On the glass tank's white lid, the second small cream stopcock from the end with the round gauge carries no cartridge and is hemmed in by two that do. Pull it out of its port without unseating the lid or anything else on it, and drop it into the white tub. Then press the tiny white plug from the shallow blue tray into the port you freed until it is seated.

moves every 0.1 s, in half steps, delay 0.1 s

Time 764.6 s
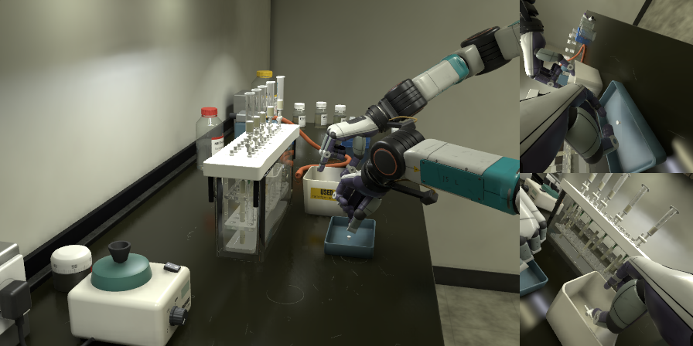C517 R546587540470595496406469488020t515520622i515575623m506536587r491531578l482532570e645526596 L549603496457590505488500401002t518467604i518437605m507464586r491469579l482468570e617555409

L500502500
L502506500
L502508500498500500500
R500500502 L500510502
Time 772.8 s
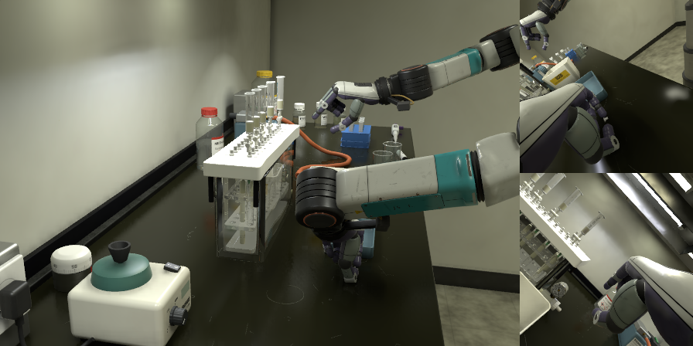C517 R544566567442580514419441501020t515520622i515575623m506536587r491531578l482532570e660525605 L547611464517598506469511405002t518468604i518437604m506464586r491468578l482467569e601542420

L502488500l500500501
L500484500
L500482500l500500501
L500484500
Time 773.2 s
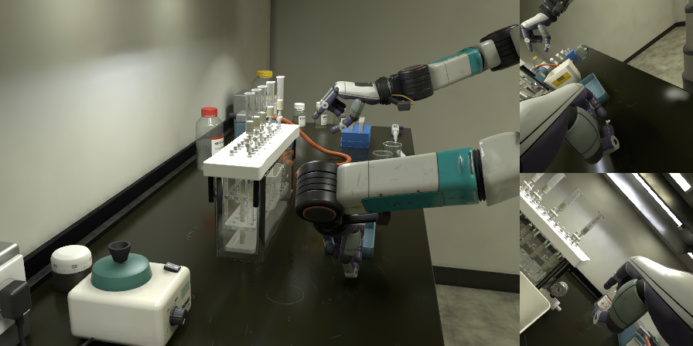C517 R545566567442580514419441501020t515520622i515575623m506536587r491531578l482532570e660525605 L547609464517598506469511405002t518468604i518437604m506464586r491468578l482468570e602542418

L502490500
hold
hold
hold
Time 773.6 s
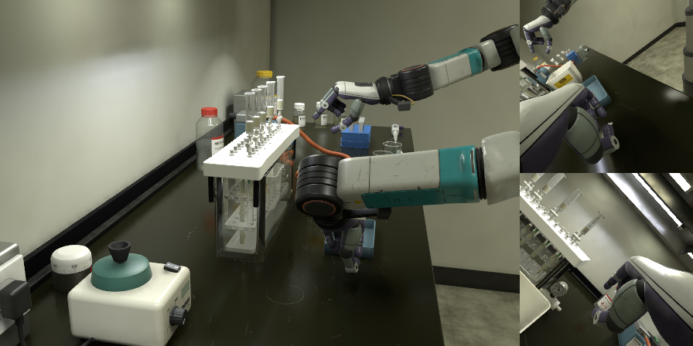C517 R545566567442580514419441501020t515520622i515575623m506536587r491531578l482532570e660525605 L548607464517598506469511405002t518468604i518437604m506464586r491468578l482468570e602542417

hold
hold
R502498498 L500498498
R498498498
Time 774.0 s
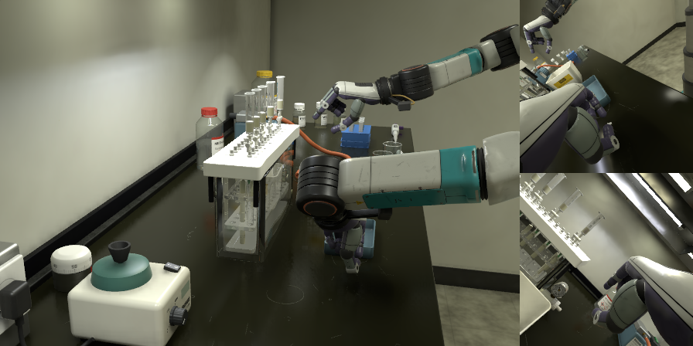C517 R545565567442580514419441501020t515520622i515575623m506536587r491531578l482532570e660525605 L548607464517598506469511405002t518468604i518437604m506464586r491468578l482468570e602542417

R498500500
hold
hold
R502498500 L500500500499498508500
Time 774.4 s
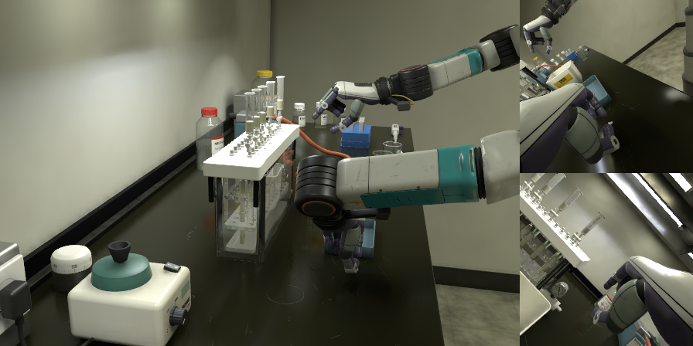C517 R544566567442580514419441501020t515520622i515575623m506536587r491531578l482532570e660525605 L547607464517598506469511406002t518468604i518437604m506464586r491468578l482468570e602541417

L502502502499494514500
L504504501500492520500
L504504503500490524500
L503504505500490524500
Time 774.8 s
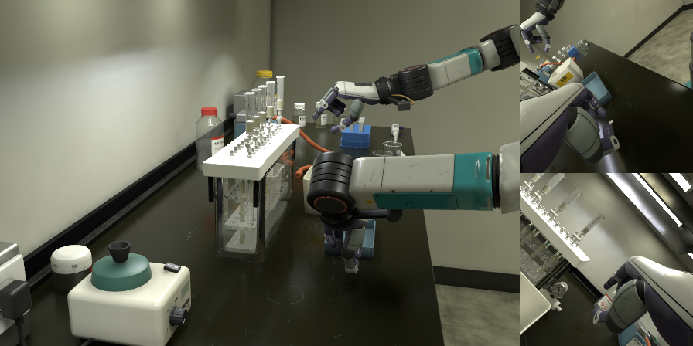C517 R544566567442580514419441501020t515520622i515575623m506536587r491531578l482532570e660525605 L547608465504600506472507404002t518468604i518437604m506464586r491468578l482468570e606544411

L501504506500492522500
L501502506500494520500
L501502504501494518500
L502502502501494516500
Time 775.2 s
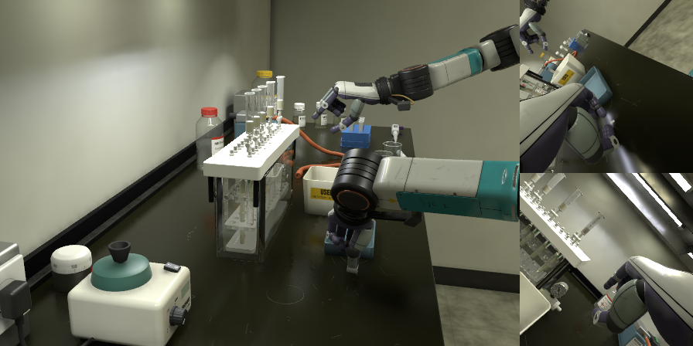C517 R544566567442580514419441501020t515520622i515575623m506536587r491531578l482532570e660525605 L546609466487599505477502403002t518468604i518437604m506464586r491468578l482468570e612548403

L502502502501496514500
L502502502500496510500
R500500500 L502502502501496506500
L500500500501498504500
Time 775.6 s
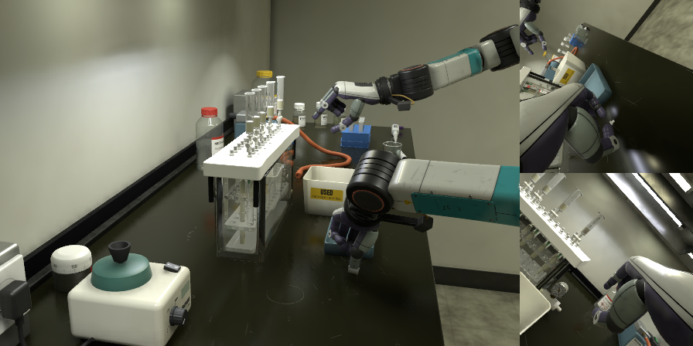C517 R544566567442580514419441501020t515520622i515575623m506536587r491531578l482532570e660525605 L546609466478597505481500402002t518468604i518437604m506464586r491468578l482468570e616549400

L500500500500500502500
hold
L502498500
L502498498
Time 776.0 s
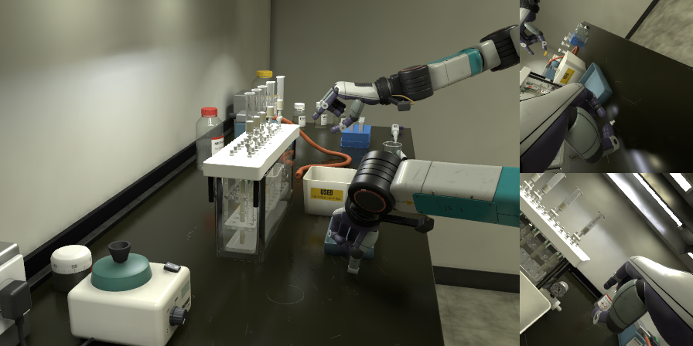C517 R545566567442580515419441501020t515520622i515575623m506536587r491531578l482532570e660525605 L546609467477597505481500402002t518468604i518437604m506464586r491468578l482468570e617550399

L499502496509500498500
L499504496515498495500
L501506496513498494500
L502506498509498498500
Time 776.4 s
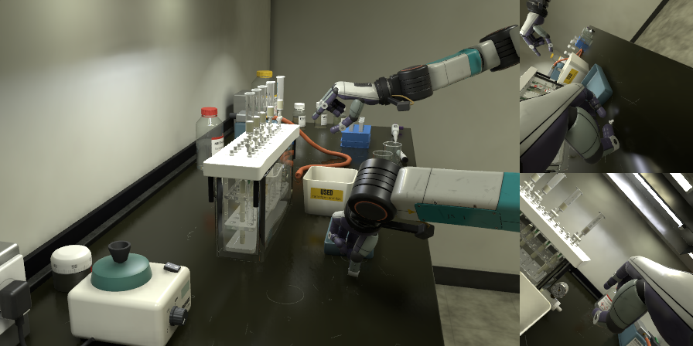C517 R544566567442580514419441501020t515520622i515575623m506536587r491531578l482532570e660525605 L546610466479597511482507402002t518468604i518437604m506464586r491468578l482468570e618550400

L502506500504500499500
hold
L502502502
hold
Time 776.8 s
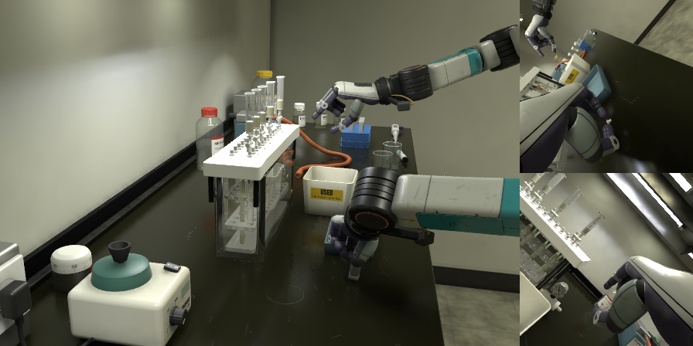C517 R544566567442580514419441501020t515520622i515575623m506536587r491531578l482532570e660525605 L546611466480597514483511402002t518468604i518437604m506464586r491468578l482468570e618551400

hold
L500500498t500498500i500501500
Lt500495500i501505499
hold
Li501505499
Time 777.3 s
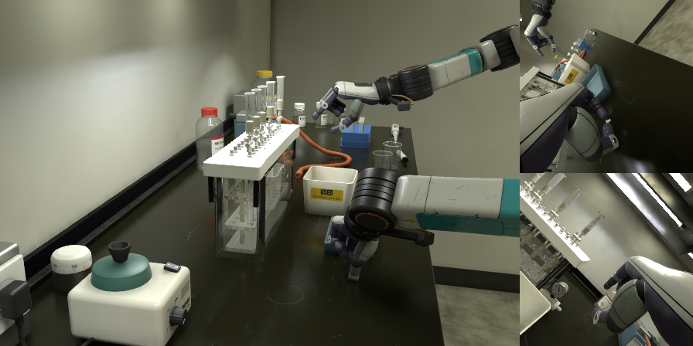C517 R544566567442580514419441501020t515520622i515575623m506536587r491531578l482532570e660525605 L546611466480597514482510402000t518465604i519440604m506464586r491468578l482468570e618551400

Lt500498500i501504499
Li501504499
Lt500498500i500504499
Lt500497500
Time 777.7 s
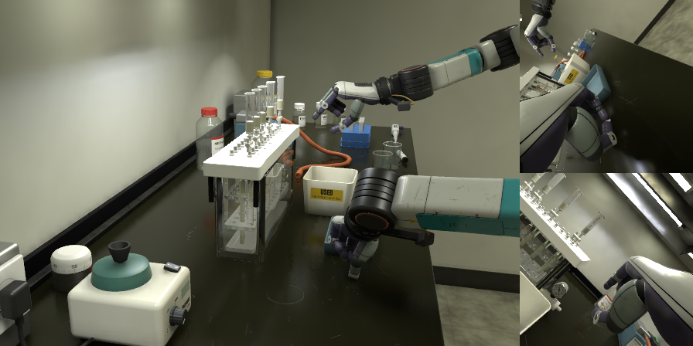C517 R544566567442580514419441501020t515520622i515575623m506536587r491531578l482532570e660525605 L546611466480597514482510402000t518462604i520445603m506464586r491468578l482468570e618551400

Lt500499500i499500500
R502498500 Lt500499498i500502498m500500499r500501498l501500500
Lt501498497i501504497m500502496r500501496l501501496
R500498500 Li501504498m500502496l502501496
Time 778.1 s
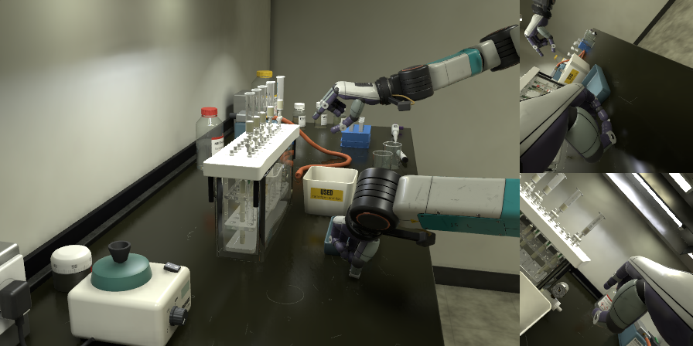C517 R545565567442580514419441501020t515520622i515575623m506536587r491531578l482532570e660525605 L547611466480597514483510402000t518461604i520446602m506464586r491469578l482468570e618551400

R500500502 Lt500496498m500502496r501501496l502501496
L500496502m500502496r500501496l501500496
L502494498m500501496r500501496l501501496
L500490498m500501496r500501496l501501496
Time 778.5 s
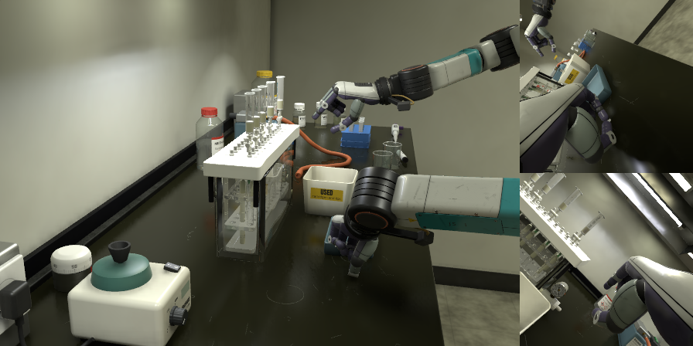C517 R544566567442580514419441501020t515520622i515575623m506536587r491531578l482532570e660525605 L546611467480597514482510402000t518462604i520447602m506467580r492470573l483469564e618551400

L500488500m500501496r500501496l501500497
L502484500m500501496r500501496
L502482498m500500496r500501496l500499499
L500480498
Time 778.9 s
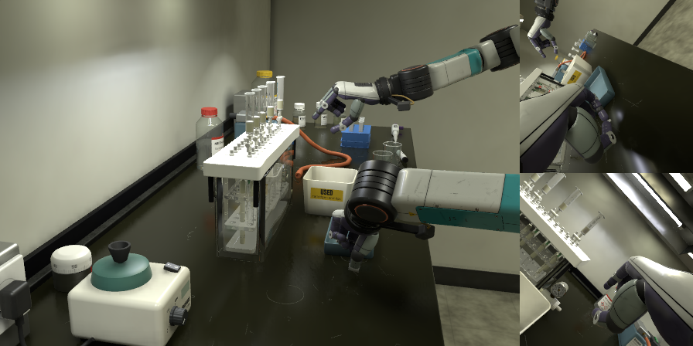C517 R544566567442580514419441501020t515520622i515575623m506536587r491531578l482532570e660525605 L546608466480597514482510402000t517462604i520447602m506468575r492471569l484469560e618551399

L500480500
L500488500
hold
R500498500
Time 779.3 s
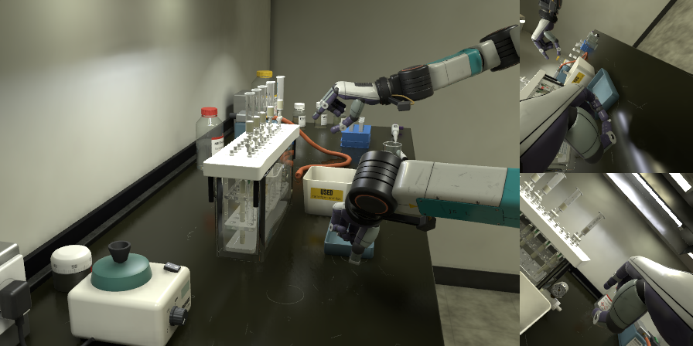C517 R544566567442580514419441501020t515520622i515575623m506536587r491531578l482532570e660525605 L546605466480597514483510402000t517462604i520447602m506467574r492472568l483469559e618550398

hold
L502498500
hold
L502486500501498504500
L502466502502498513500
L503446505500498520500e515484464
L504430509501496529500
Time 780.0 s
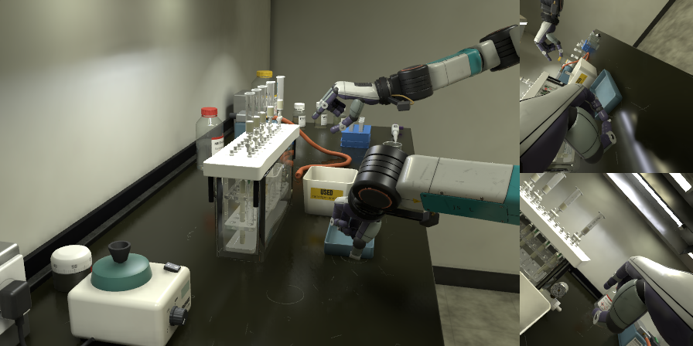C517 R544566567442580514419441501020t515520622i515575623m506536587r491531578l482532570e660525605 L546602467476596514483510402000t517462604i520447602m506467574r492472568l483469559e619549396

L502422525502496533500
L496426544502496535500
L489434561502496535500
L486440573503496537500
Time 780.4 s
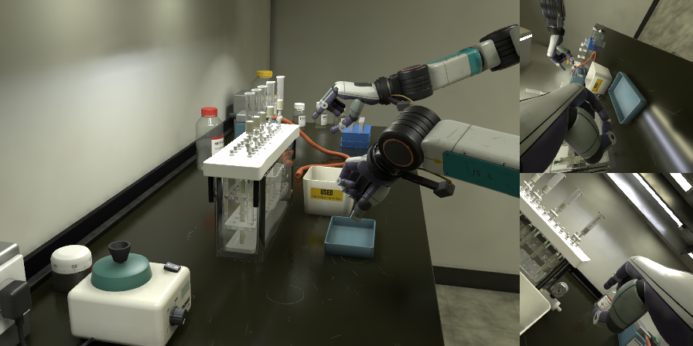C517 R544566567442580515419441501020t515520622i515575623m506536587r491531578l482532570e660525605 L545586472453587514484507402000t517462604i520447602m506467574r492472568l483469559e622546390

R500500500 L481446578503496537500
R498500498 L479448578503496537500
L481446580501496537500
R500498500 L481446580501494537500
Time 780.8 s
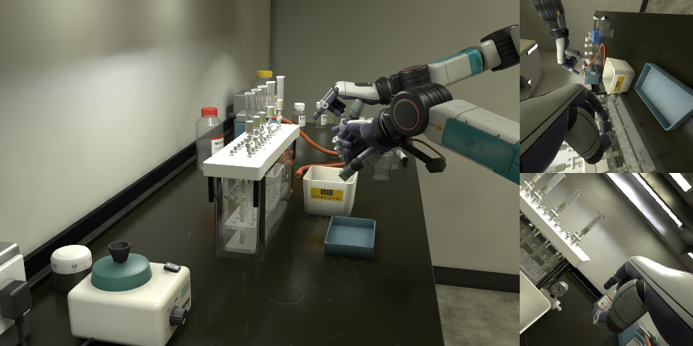C517 R544566567442580514419441501020t515520622i515575623m506536587r491531578l482532570e660525605 L540573489430571513485504401000t517462604i520447602m506467574r492472568l483469559e619550398

L479448580503494539500
L477452579503496539500
L471460578501496537500t501495497i500503499m500500499r500499498
L464470575502496535500
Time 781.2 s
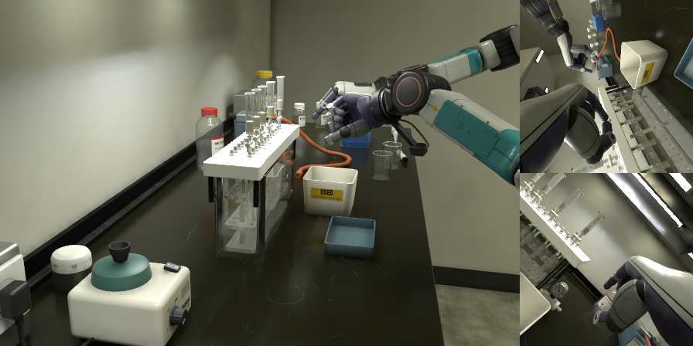C517 R544566567442580514419441501020t515520622i515575623m506536587r491531578l482532570e660525605 L535560507413548511488502401000t517462604i520447602m506467574r492472568l483469559e617556413

L459480568500496531500
L455490557501498527500
L453496546501498518500r500500497
L451504534
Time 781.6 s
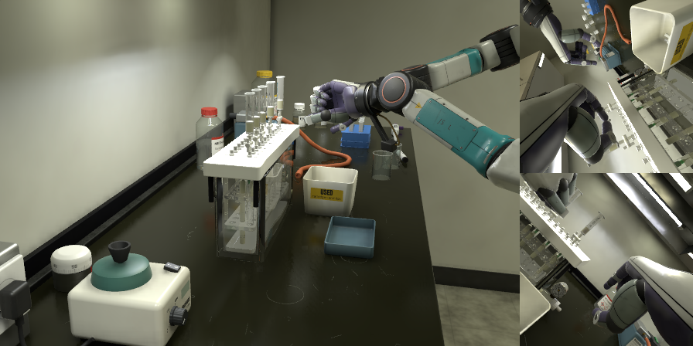C517 R544566567442580514419441501020t515520622i515575623m506536587r491531578l482532570e660525605 L525555522404526509491500400000t518461604i520447603m506467573r492471567l483469559e615558430

L454508526
L462510517
L472510511
L479508506
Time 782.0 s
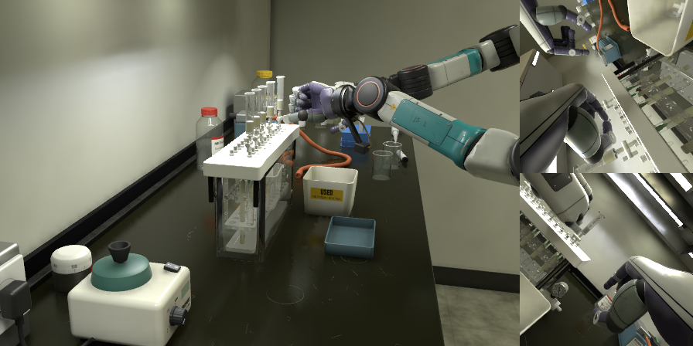C517 R544566567442580514419441501020t515520622i515575623m506536587r491531578l482532570e660525605 L515556528403523508492500400000t518461604i520447603m506467573r492471566l483469559e610554438

R500500502 L485506505
hold
hold
L502500498
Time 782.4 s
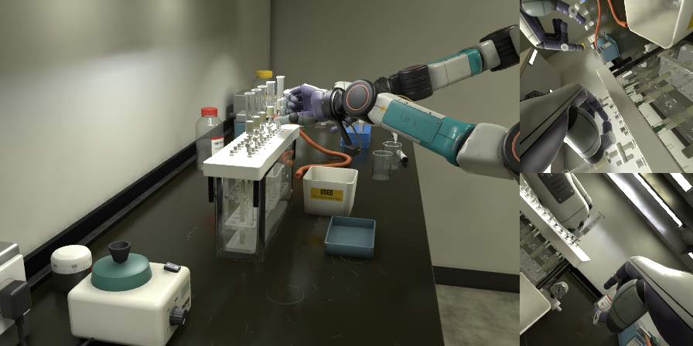C517 R544566567442580514419441501020t515520622i515575623m506536587r491531578l482532570e660525605 L512558529403523508491500400000t518461604i520447603m506467573r492471566l483469559e608552440

hold
L500500498
L500498498500500502500
L500500498501500508500
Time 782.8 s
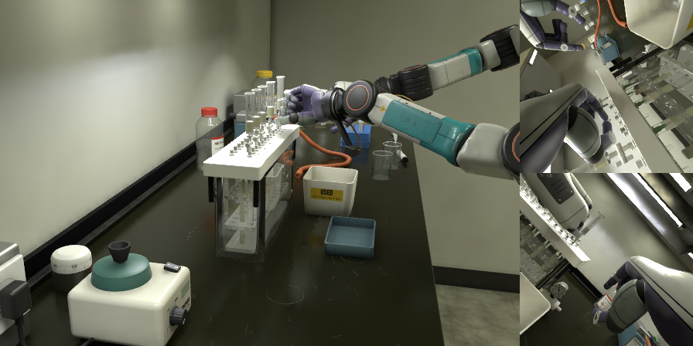C517 R544566567442580514419441501020t515520622i515575623m506536587r491531578l482532570e660525605 L512558529403523508491500400000t518461604i520447603m506467573r492471566l483469559e608552440

L500502498500500512500
L502504498499500516500
L500502498498500520500
L502504498499500516500
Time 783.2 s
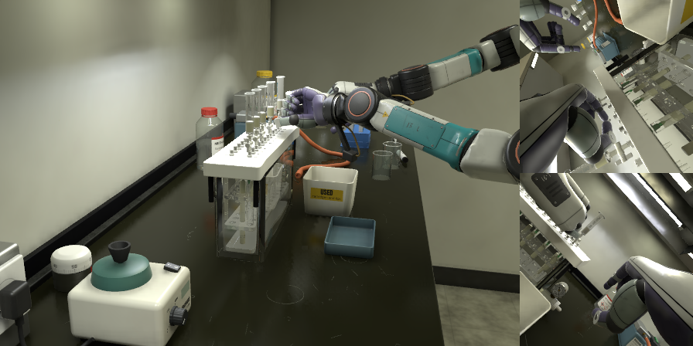C517 R544566567442580514419441501020t515520622i515575623m506536587r491531578l482532570e660525605 L512558529401515509491499400000t518461604i520447603m506467573r492471566l483469559e610554441

L502504498498500512500
L500504498498500510500
hold
L500500500
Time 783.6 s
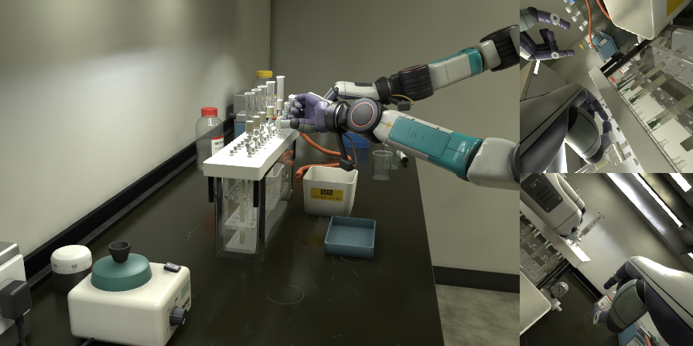C517 R544566567442580514419441501020t515520622i515575623m506536587r491531578l482532570e660525605 L512559529400505509491496400000t518461604i520447603m506467573r492471566l483469559e613557442

hold
hold
hold
hold
hold
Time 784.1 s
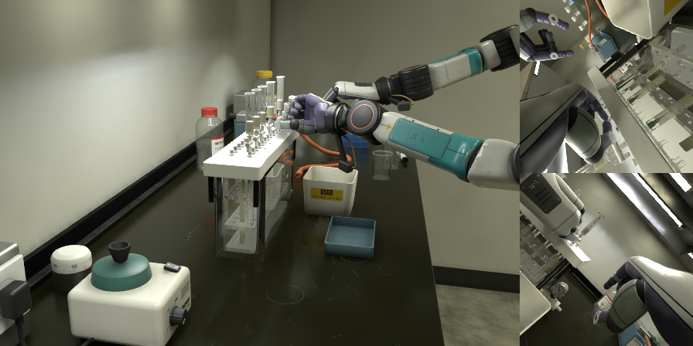C517 R544566567442580514419441501020t515520622i515575623m506536587r491531578l482532570e660525605 L512559529400504509491496400000t518461604i520447603m506467573r492471566l483469559e613557442

hold
R502498500 L502498500
hold
hold
